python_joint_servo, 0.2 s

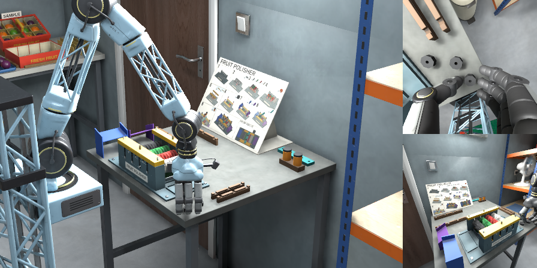R joints 23 15 -21 135 10 31 73, 387 -289 28, -1 0 -100, -55 -83 0, 32, tips 0 -28 175, 30 28 177, 0 28 177, -30 28 177. Torso joints 386. Base. Camera -761 -1801 1104, 57 72 -40, 78 -62 0
arm.servo_j([0.393, 0.265, -0.361, 2.356, 0.171, 0.546, 1.269])
arm.gripper.move(0.032)
arm.move_thumb(0.000, -0.028, 0.175)
arm.move_index(0.030, 0.028, 0.177)
arm.move_middle(0.000, 0.028, 0.177)
arm.move_ring(-0.030, 0.028, 0.177)
torso.move(0.386)
base.move(0.000, 0.000, 0.000)

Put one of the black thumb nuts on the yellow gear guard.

arm.servo_j([0.398, 0.277, -0.356, 2.360, 0.180, 0.531, 1.260])
arm.gripper.move(0.035)
arm.move_thumb(0.000, -0.031, 0.176)
arm.move_index(0.030, 0.028, 0.178)
arm.move_middle(0.000, 0.028, 0.178)
arm.move_ring(-0.030, 0.028, 0.178)
